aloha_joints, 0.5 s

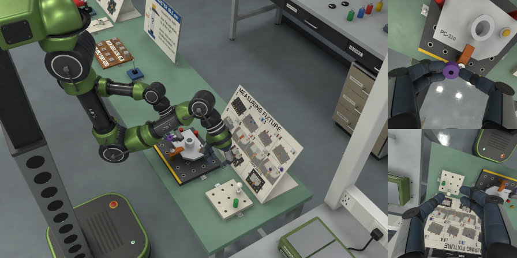R joints 29 5 123 -24 -94 -150, 423 -464 318, 0 0 -100, -36 93 0, 28, tips 0 -23 146, 12 22 146, -12 22 147. L joints -44 5 89 18 -58 151, 406 -133 124, 0 1 -100, 37 -93 -1, 21, tips 0 19 129, 12 -20 130, -12 -19 130. Torso joints 791. Base. Camera -77 -1159 1367, 35 60 -72, 86 -50 0
[-0.771, 0.092, 1.546, 0.309, -1.015, 2.635, 0.17, 0.000, 0.019, 0.129, 0.012, -0.020, 0.130, -0.012, -0.019, 0.130, 0.511, 0.079, 2.153, -0.421, -1.649, -2.610, 0.22, 0.000, -0.023, 0.146, 0.012, 0.022, 0.146, -0.012, 0.022, 0.147, 0.791, 0.000, 0.000, 0.000]

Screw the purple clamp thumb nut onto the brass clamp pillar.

[-0.834, 0.132, 1.419, 0.278, -0.900, 2.700, 0.04, 0.000, 0.012, 0.127, 0.012, -0.013, 0.127, -0.012, -0.013, 0.127, 0.509, 0.078, 2.155, -0.421, -1.650, -2.609, 0.22, 0.000, -0.023, 0.146, 0.012, 0.022, 0.146, -0.012, 0.022, 0.147, 0.791, 0.000, 0.000, 0.000]
